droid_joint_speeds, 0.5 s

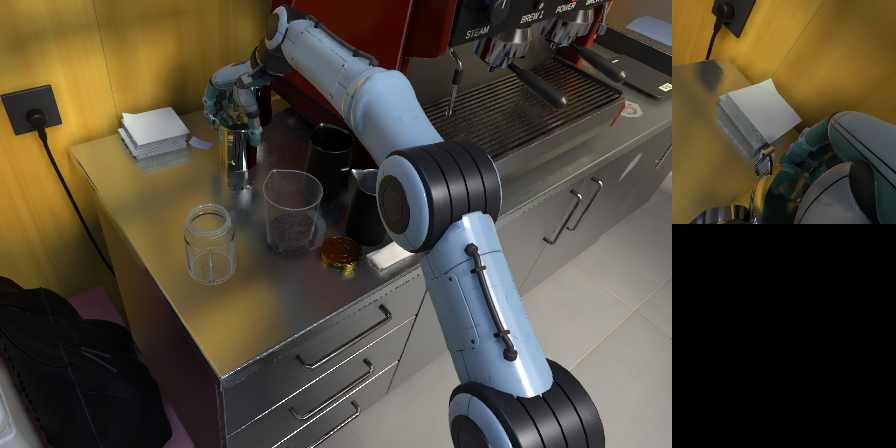R joints 59 44 8 47 23 51 -41, 786 -746 84, 0 0 -100, 88 -47 0, 89, tips 18 2 148, 25 109 149, 5 109 149, -15 109 144, -33 111 128. Camera 546 102 688, 1 -72 -70, -99 -12 12

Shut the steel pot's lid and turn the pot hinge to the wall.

[0.00, 0.00, 0.00, 0.00, 0.00, 0.00, 0.00, 0.28, 0.000, -0.006, 0.000, 0.000, -0.015, 0.000, 0.000, -0.015, 0.000, 0.000, -0.018, 0.000, 0.001, -0.019, 0.002]
